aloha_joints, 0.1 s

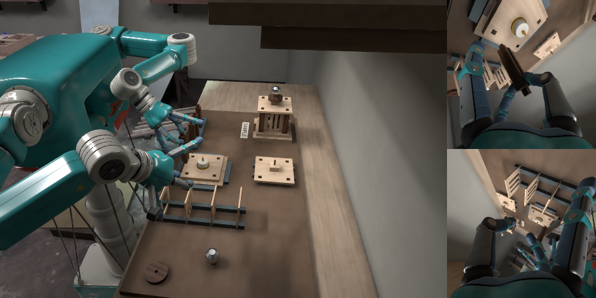R joints 7 81 9 125 102 -63 -104, 407 -336 227, 46 54 -70, -76 65 0, 28, tips 0 -21 123, 94 0 110, 0 20 123, -94 0 110. L joints 95 6 -74 108 49 -101 17, 369 -109 184, 67 -12 -74, 16 99 -2, 13, tips 0 11 123, 76 0 122, 0 -15 123, -84 0 118. Torso joints 492. Camera 519 -827 671, -3 81 -59, 100 3 -1
[1.651, 0.106, -1.296, 1.877, 0.855, -1.769, 0.296, 0.10, 0.000, 0.011, 0.123, 0.076, 0.000, 0.122, 0.000, -0.015, 0.123, -0.084, 0.000, 0.118, 0.121, 1.422, 0.163, 2.173, 1.775, -1.102, -1.807, 0.22, 0.000, -0.021, 0.123, 0.094, 0.000, 0.110, 0.000, 0.020, 0.123, -0.094, 0.000, 0.110, 0.492]

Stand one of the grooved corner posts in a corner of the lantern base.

[1.607, 0.072, -1.359, 1.848, 0.806, -1.766, 0.351, 0.00, 0.000, -0.001, 0.115, 0.076, 0.000, 0.122, 0.000, 0.003, 0.113, -0.085, 0.000, 0.118, 0.119, 1.421, 0.163, 2.173, 1.774, -1.102, -1.808, 0.22, 0.000, -0.022, 0.123, 0.096, 0.000, 0.108, 0.000, 0.021, 0.123, -0.096, 0.000, 0.108, 0.492]
